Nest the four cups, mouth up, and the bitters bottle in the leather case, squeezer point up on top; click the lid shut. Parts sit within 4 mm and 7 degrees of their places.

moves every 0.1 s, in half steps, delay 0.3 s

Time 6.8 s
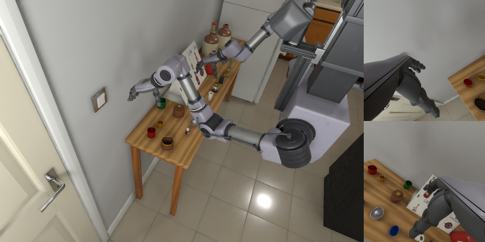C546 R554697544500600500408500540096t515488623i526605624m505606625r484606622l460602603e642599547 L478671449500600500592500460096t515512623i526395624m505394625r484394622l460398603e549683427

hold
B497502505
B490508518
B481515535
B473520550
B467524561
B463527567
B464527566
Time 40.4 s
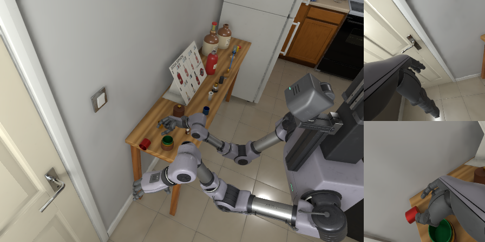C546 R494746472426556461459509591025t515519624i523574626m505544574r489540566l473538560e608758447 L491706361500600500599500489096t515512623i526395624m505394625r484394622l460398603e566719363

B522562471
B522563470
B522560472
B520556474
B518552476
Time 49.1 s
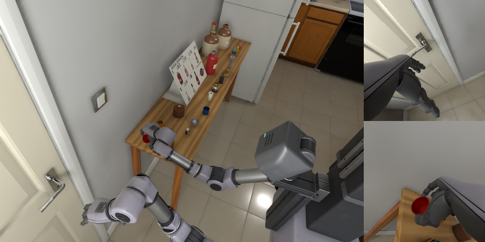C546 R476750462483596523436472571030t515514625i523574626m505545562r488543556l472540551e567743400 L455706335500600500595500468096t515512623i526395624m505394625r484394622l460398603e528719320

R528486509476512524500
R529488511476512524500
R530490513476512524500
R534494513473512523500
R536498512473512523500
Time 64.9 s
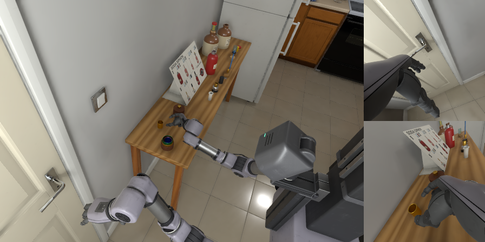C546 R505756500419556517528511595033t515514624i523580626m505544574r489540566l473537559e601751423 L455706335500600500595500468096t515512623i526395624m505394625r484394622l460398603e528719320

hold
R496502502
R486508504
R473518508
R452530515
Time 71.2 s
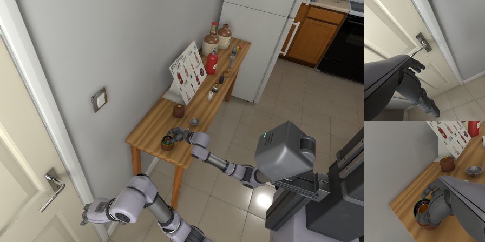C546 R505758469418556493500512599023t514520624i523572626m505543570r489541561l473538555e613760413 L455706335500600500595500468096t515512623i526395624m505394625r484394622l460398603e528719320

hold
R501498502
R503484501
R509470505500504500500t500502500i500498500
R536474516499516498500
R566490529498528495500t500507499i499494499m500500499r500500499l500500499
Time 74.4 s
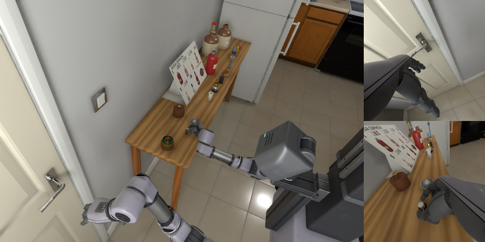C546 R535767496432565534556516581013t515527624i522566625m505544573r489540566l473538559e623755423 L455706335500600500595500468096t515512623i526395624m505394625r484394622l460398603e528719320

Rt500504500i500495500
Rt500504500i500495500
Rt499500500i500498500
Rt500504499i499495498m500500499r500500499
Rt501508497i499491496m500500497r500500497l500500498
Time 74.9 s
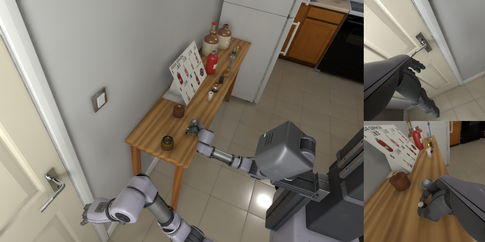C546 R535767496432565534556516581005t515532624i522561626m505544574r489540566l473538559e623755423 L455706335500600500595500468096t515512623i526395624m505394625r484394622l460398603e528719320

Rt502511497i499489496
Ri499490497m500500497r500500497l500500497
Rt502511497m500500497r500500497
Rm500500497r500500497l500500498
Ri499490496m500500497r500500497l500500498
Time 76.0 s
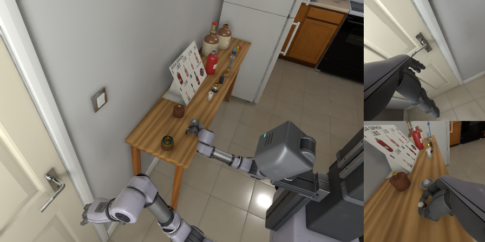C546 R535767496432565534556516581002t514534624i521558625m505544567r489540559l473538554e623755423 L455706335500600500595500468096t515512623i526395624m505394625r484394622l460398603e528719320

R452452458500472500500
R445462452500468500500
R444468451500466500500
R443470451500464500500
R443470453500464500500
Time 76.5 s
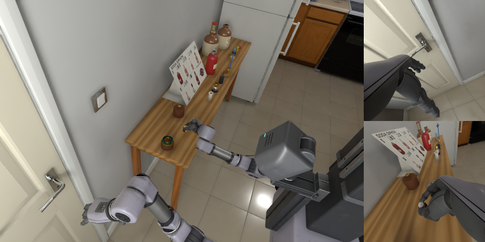C546 R527756488428565523543516589003t514534624i521558625m505545564r488542556l472539551e618755423 L455706335500600500595500468096t515512623i526395624m505394625r484394622l460398603e528719321

R443468453500466500500
R445474452500468500500
R450484457500470500500
R465504472500478500500
R483520488
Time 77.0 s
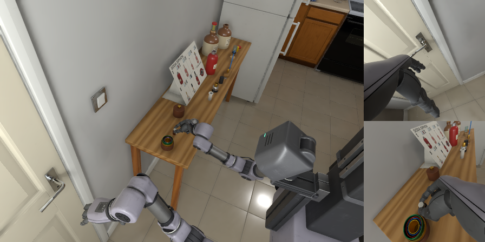C546 R513748476424565502516516598003t514534624i521558625m505545563r488542556l472539551e610755421 L455706335500600500595500468096t515512623i526395624m505394625r484394622l460398603e528719321

R496518495498496501500
hold
R501500502501500502500
hold
hold
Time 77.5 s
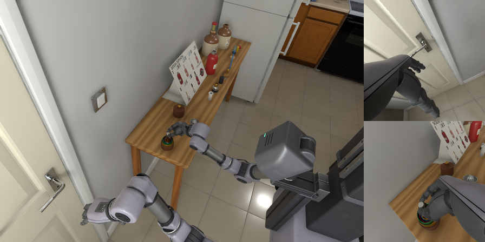C546 R505749469425565490500516599003t514534624i521558625m505545563r488542556l472539551e605756418 L455706335500600500595500468096t515512623i526395624m505394625r484394622l460398603e528719321

R501508497
R500514496t504511497m500500499r500501500l500501500
R500522496
R501526497
R500530500
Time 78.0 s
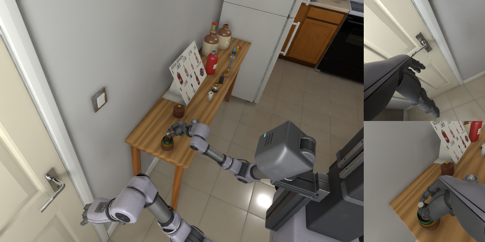C546 R505749469424565490500515599003t514534624i521558625m505545563r488542556l472539551e606756417 L455706335500600500595500468096t515512623i526395624m505394625r484394622l460398603e528719320

R499532503
R499528503
R499520503t501508497i499492497
R499510503t501503499i500497499
Rt500499500i500501500
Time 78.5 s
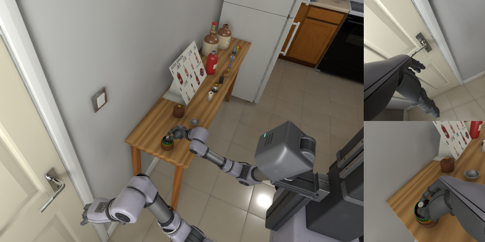C546 R505757469424565490500515599003t515534624i521559625m505545563r488543556l472540551e608758415 L455706335500600500595500468096t515512623i526395624m505394625r484394622l460398603e528719320

R500500500
Rt500499500i500501500
Rt500499500
Rt500497500i500503500
hold
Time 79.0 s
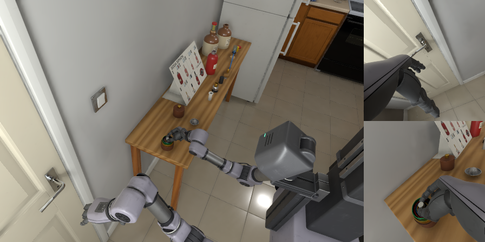C546 R505759469424565490500516599005t515532624i522560626m505545563r488543556l472540551e608758414 L455706335500600500595500468096t515512623i526395624m505394625r484394622l460398603e528719320

Rm500499503r500499503l500499502
Rt500499500i500502500m500499507r500499505l500499504
Rt500499500m500498507r500499505l500499504
Rm500500506r500499506l500499505
Rm500500505r500499505l500499504
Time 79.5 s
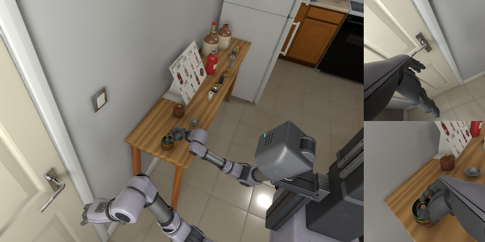C546 R505759469424565490500515599010t515529624i522563626m505544563r488543556l472540551e608758414 L455706335500600500595500468096t515512623i526395624m505394625r484394622l460398603e528719320

Rr500499504l500499504
Rr500499502l500499502
R500498500m500500501
R500486500
R504476505499502498500t500498500i500502500
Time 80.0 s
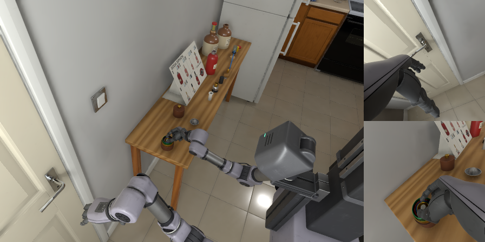C546 R505759469424565490500516599010t515528624i522565625m505543573r489541565l473538559e608758414 L455706335500600500595500468096t515512623i526395624m505394625r484394622l460398603e528719320

R528478522501510497500t500494500i500505500
R553488539503520497500t500491500i501509500
R572502551502526495500t500489500i501510500
R576510555502528495500t500489500i501511500
R578512559502530495500t500489500i501511500
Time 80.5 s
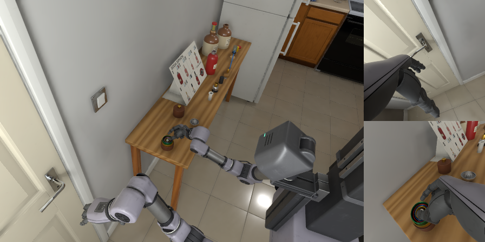C546 R509755472425566494505515599015t515525624i522568625m505543574r489540566l473538559e609757417 L455706335500600500595500468096t515512623i526395624m505394625r484394622l460398603e528719320

R580514560502530495500t500489500i501511500
R577512557504530494500t500488500i501511500
R575512558504530494500t500492500
R575514558502530495500
R575514558502530495500
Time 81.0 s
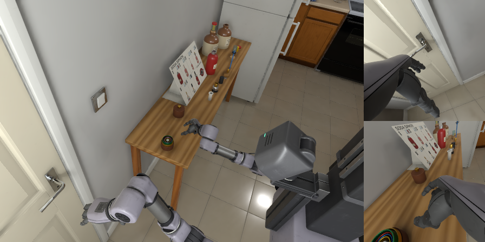C546 R530758488429569515531512594041t515508624i524585626m505543574r489540566l473538559e626752427 L455706335500600500595500468096t515512623i526395624m505394625r484394622l460398603e528719320

R574514556503530492500
R567512551502526495500
R551508538501520497500
R533506524501512497500
R516504510501506497500
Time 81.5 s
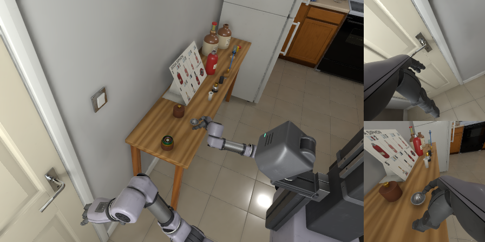C546 R550762504440572535557508582050t515502624i524591626m505543574r489540566l473538559e639743436 L455706335500600500595500468096t515512623i526395624m505394625r484394622l460398603e528719320

R503502503
hold
hold
R491508509
R480518520
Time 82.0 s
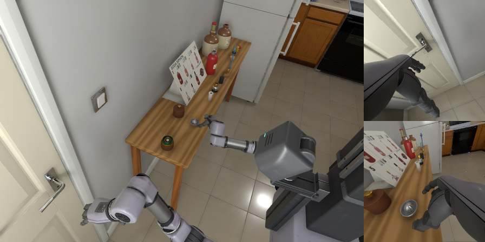C546 R556763509444572540563507578050t515502624i524591626m505543574r489540566l473538559e643738439 L455706335500600500595500468096t515512623i526395624m505394625r484394622l460398603e528719320

R463532534
R454540543t500502500i500498500
R459540532t500501500i500499500
R473532519t501506500i500494500
R490518507t500501500i500498500
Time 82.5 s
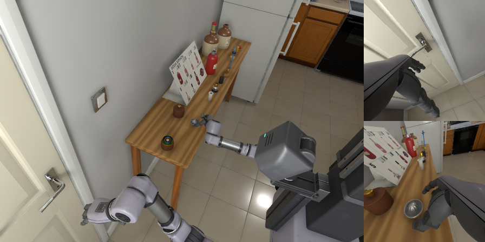C546 R551768514444573539563507578050t515502624i524591626m505543574r489540566l473538559e635744436 L455706335500600500595500468096t515512623i526395624m505394625r484394622l460398603e528719320

Rt500502500i500498500
hold
Rt500501500i500498500
Rt500505500i500495500
Rt500508500
Rt500504500i500495500
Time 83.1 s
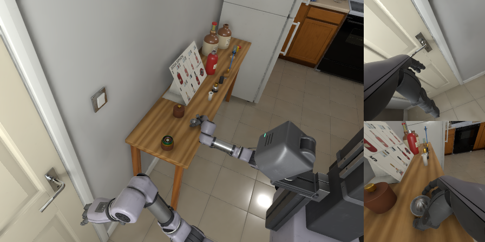C546 R546773518444573540563507578044t515505624i524587626m505543574r489540566l473538559e624748433 L455706335500600500595500468096t515512623i526395624m505394625r484394622l460398603e528719320

Rt500503500i500495500
Rt500499500i500499500
Rt500505500i499495500m500500499r500500499l500500499
Rt500511499i499490499m500500497r500500497l500500497
Rt501515499i499487498
Rm500500497r500500497
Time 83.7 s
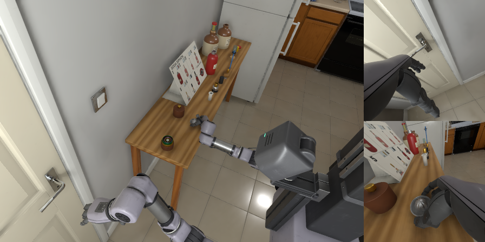C546 R546773518444573540563506578036t515510624i524581626m505543574r489540565l473538559e624748433 L455706335500600500595500468096t515512623i526395624m505394625r484394622l460398603e528719320

Rt502515499i499485498m500500497r500500497l500500498
Rm500500497l500500498
Rm500500497r500500497l500500498
R500498500m500500497r500501497l500501498
R500486500
R496470495t502516498m500500497r500501498l500501498
R478456477500492500500
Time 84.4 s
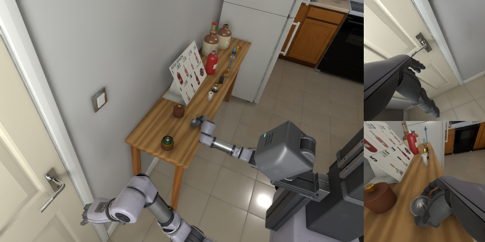C546 R546773518444573540563507578034t514512625i523579626m505543568r489540560l473538555e624748433 L455706335500600500595500468096t515512623i526395624m505394625r484394622l460398603e528719320

R462452456500482500500
R447460436500476500500m500501499r500501499l500501499
R440470426500474500500
R436474422500472500500
R434474422500470500500
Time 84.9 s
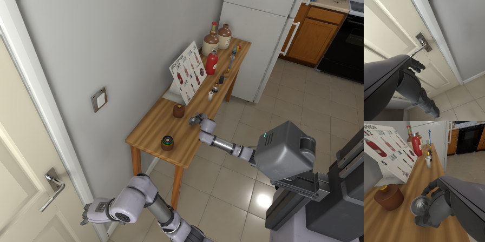C546 R541764511441572535556506583034t514512624i523579626m505543564r488541557l473539552e623748432 L455706335500600500595500468096t515512623i526395624m505394625r484394622l460398603e528719320

R435474424498472501500
R434474422498472501500
R435474424500470500500
R434476422500470500500
R435480426500472500500
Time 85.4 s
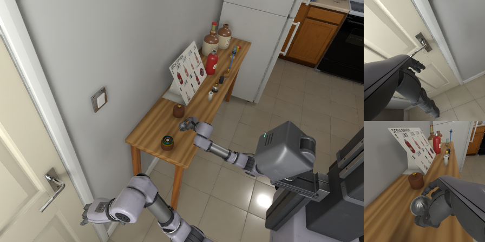C546 R525758492434573520536506593034t514512624i523579626m505544563r488542556l472540551e615753425 L455706335500600500595500468096t515512623i526395624m505394625r484394622l460398603e528719321

R441486433500474500500
R462504456500482500500
R484522479t504515498m500501499r500501499l500501499
R498520495
R500508500499500503500
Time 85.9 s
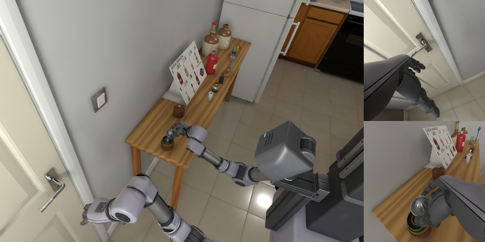C546 R507752472432573503511506599034t514512624i523579626m505544563r488542556l472540551e601757412 L455706335500600500595500468096t515512623i526395624m505394625r484394622l460398603e528719321

hold
hold
R501508497
R503516497
R501518497
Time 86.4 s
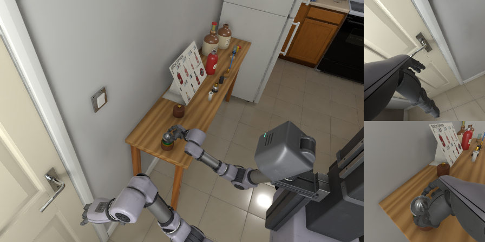C546 R505755469431572501508506600035t516512624i523579626m505545563r488543555l472541550e600758410 L455706335500600500595500468096t515512623i526395624m505394625r484394622l460398603e528719320

R500516500t501511499i499489499
Rt500504500i499496500
Rt500499500i500501500
R500500500
Rt500499500
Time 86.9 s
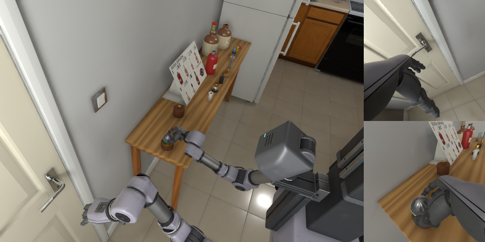C546 R505758469431572500507507600035t516512624i523580626m505545563r488543555l472541550e602759408 L455706335500600500595500468096t515512623i526395624m505394625r484394622l460398603e528719320

Ri500501500
Rt500497500i500503500
Rt501496500i501505500
Ri500503500m500500501r500499501l500499501
Rt500499500m500499505r500499505l500499504
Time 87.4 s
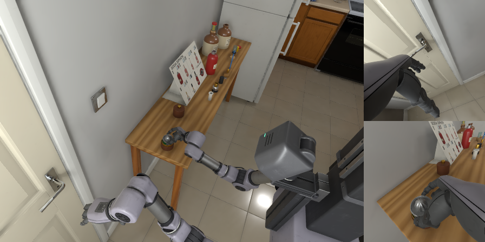C546 R505759469431572500508507599038t515510624i524581626m505545563r488543555l472541550e602759408 L455706335500600500595500468096t515512623i526395624m505394625r484394622l460398603e528719320

Rm500498507r500497506l500499504
Rm500498508r500497507l500499504
Rm500500506r500499505l500499504
Rm500500504r500500504l500499504
Rl500499503
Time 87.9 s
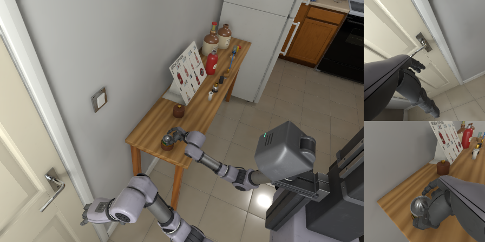C546 R505759469431572500508507599043t516507624i524585626m505544567r488542559l472540554e602759408 L455706335500600500595500468096t515512623i526395624m505394625r484394622l460398603e528719320

R500498500m500500502r500500502l500499502
R500484500
R502468505i500499500
R512452525499504503500t500504500i500496500
R522444547500510504500t499507500i499492500
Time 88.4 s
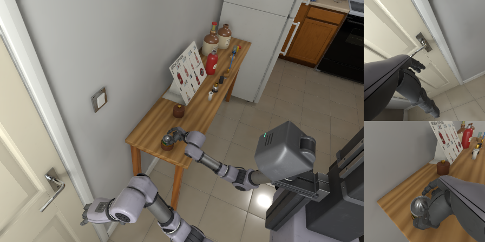C546 R505759469431572500508507599042t515507624i524585626m505543574r489540565l473538559e602759408 L455706335500600500595500468096t515512623i526395624m505394625r484394622l460398603e528719320

R533462573499514507500t500510500i499490500
R540488587500518509500t500509500i500495500
R544502596498520510500t500507500i499495500
R544504596498520510500t500499500i500496500
R543502599499520512500t500503499i499490498m500500498r500500498l500500499
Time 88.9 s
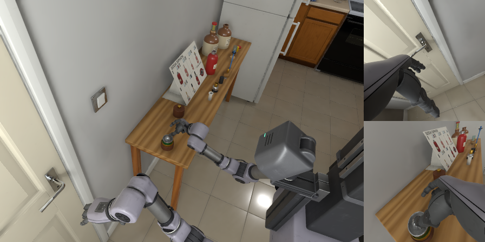C546 R509748478429570504514507599032t515513625i523578626m505543574r489540566l473538559e604755419 L455706335500600500595500468096t515512623i526395624m505394625r484394622l460398603e528719320

R543502595501520511500t500501500i500499500m500500499r500499500l500500501
R544502596501520511500t500502500i500499500r500499500l500500501
R544502596500520509500i500504501m500500501r500500501l500500501
R542502593498520510500t500501500
R538502584498518510500
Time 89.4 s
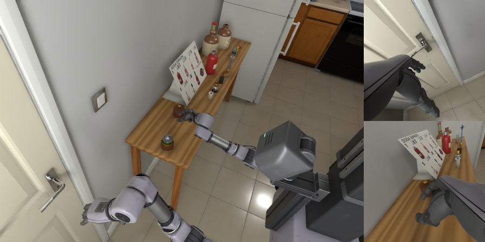C546 R521748504424563517530511595021t515519624i522569625m505543573r489540565l473538559e617746435 L455706335500600500595500468096t515512623i526395624m505394625r484394622l460398603e528719320

R530502565499514507500
R516500541502510504500
R508500518
R502502505
R500502500500500500500
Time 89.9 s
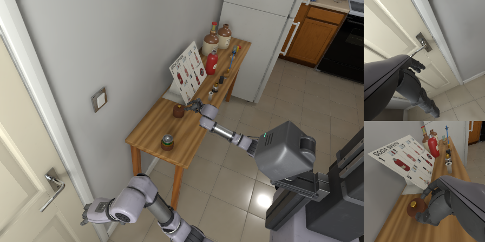C546 R532748529423557529544516588023t515520624i523572626m505543574r489540566l473538560e620738443 L455706335500600500595500468096t515512623i526395624m505394625r484394622l460398603e528719320

R500500500
hold
R498502501
R489508505
R475516513
R456530524
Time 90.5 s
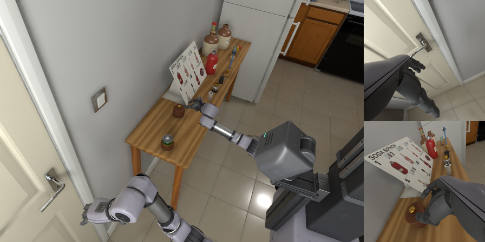C546 R533748530423556530545515588023t515520624i523572626m505543574r489540566l473538560e620738443 L455706335500600500595500468096t515512623i526395624m505394625r484394622l460398603e528719320

R443542530t500502500i500497500
R452540520t500501500i500498500
R469532510t500510499i499490498m500500499r500500499l500500499
R489520505t500501500i500498500m500500501r500501500
Rt500503499i500496499m500501500r500500499
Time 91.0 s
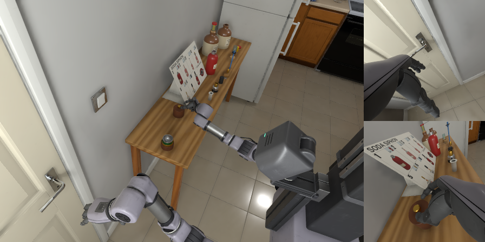C546 R525755535423556530545515588022t515521624i523572626m505543574r489540566l473538560e606738440 L455706335500600500595500468096t515512623i526395624m505394625r484394622l460398603e528719321

Rt500498501i500503501m500500501r500500501
Rt500500501i500499500l500500501
Rt500503501i500497501
Rt500506500i500495500
Rt500507500i500495500
Rt500504500m500500499
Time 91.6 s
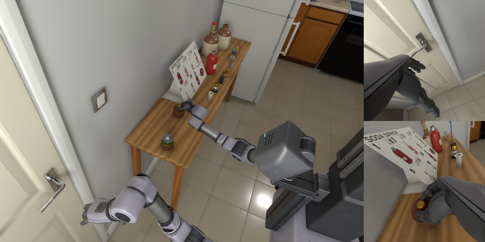C546 R521759537423556530545515588016t515524625i522567626m505544575r489540566l473538559e599738438 L455706335500600500595500468096t515512623i526395624m505394625r484394622l460398603e528719320

Rt501510497i499490497m500500498r500500499l500500499
Rt502521492i498478491m500500497r500500497l500500497
Rt503527489i498474487m500500497
Rt503524491i498476489m500500497r500500497
Rt504525491i498475489m500500497r500500497l500500498
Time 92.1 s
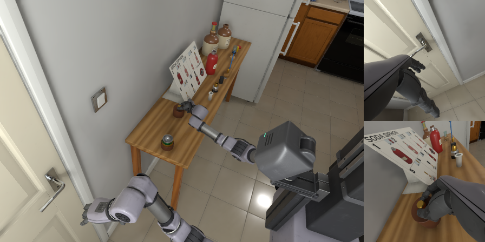C546 R521759537423556530546515588007t515530625i522562626m505544573r489540566l473538559e599738438 L455706335500600500595500468096t515512623i526395624m505394625r484394622l460398603e528719320

Rt505526490i498473488m500500497r500500497l500500498
Ri498474488m500500497r500500497l500500498
Rt505524491i498476489m500500497r500500497l500500498
R499498498t504521493i498478491m500500497l500501498
R499486498t504519493i498480491m500500497r500501497l500501498
R500472496t504518494i498481492m500500497l500501498
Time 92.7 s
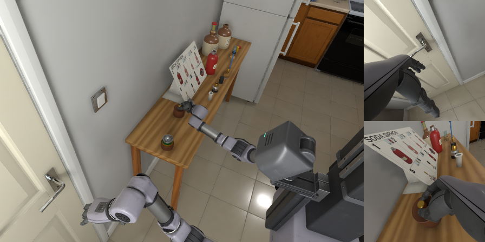C546 R521759537423556530546515588005t514532624i522561625m505544568r489540561l473538555e599738438 L455706335500600500595500468096t515512623i526395624m505394625r484394622l460398603e528719320

R495456476500496500500t505517495i498482493m500501498l500501498
R488448450498490501500m500501498r500501499
R485454428498486501500l500501499
R481462414497482499500t505518494r500502499l500501499
R480468408496482500500
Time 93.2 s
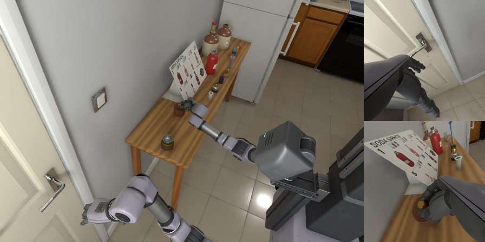C546 R520753534423556529545515588006t513531624i522561625m505544564r488541557l473539552e601738439 L455706335500600500595500468096t515512623i526395624m505394625r484394622l460398603e528719320

R478468404496480502500
R477468407496480502500
R477468405496480500500
R477468405496482500500
R477468407496482502500
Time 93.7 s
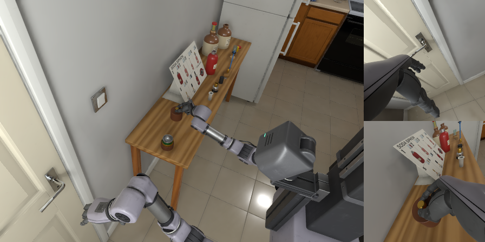C546 R515743512419556517532518593006t514531624i522561625m505545562r488543556l472540551e609743437 L455706335500600500595500468096t515512623i526395624m505394625r484394622l460398603e528719320

R479466406498480501500
R478470409497480499500
R479474411496482500500
R481482419496484502500
R487502447498488501500
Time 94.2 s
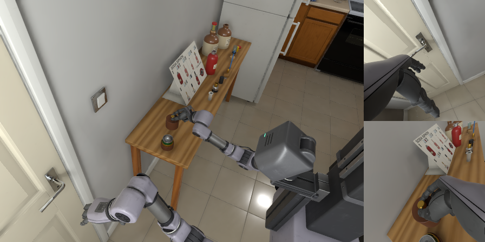C546 R509735486417556502516520597006t514531624i522561625m505545562r488543556l472540551e608748431 L455706335500600500595500468096t515512623i526395624m505394625r484394622l460398603e528719320

R494518477
R498516495
R500508500t506518494i498481492
hold
hold
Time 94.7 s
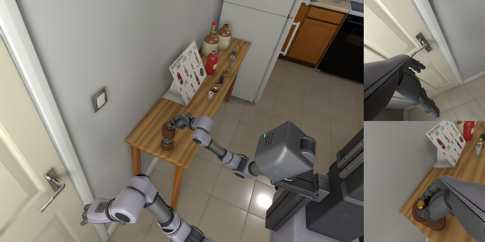C546 R505733469418556491505522597006t514531624i522561625m505545562r488543556l472540551e603752422 L455706335500600500595500468096t515512623i526395624m505394625r484394622l460398603e528719320

R500510500503500501500
R497522499506500499500
R498540496504500500500
R499548498503500501500t504520494i498480492
R500546500503500501500
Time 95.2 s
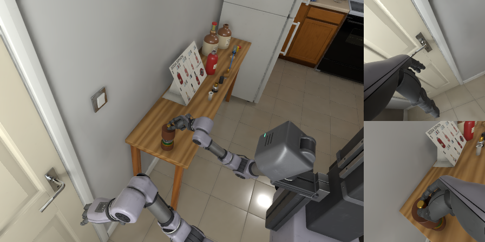C546 R505735469418556491504521598007t515531624i522561625m505545562r488543556l472540551e603753421 L455706335500600500595500468096t515512623i526395624m505394625r484394622l460398603e528719320

R500536500
R500532500
R500528500t504518494i498481492
R502528499t505517494i499482493
R502526499
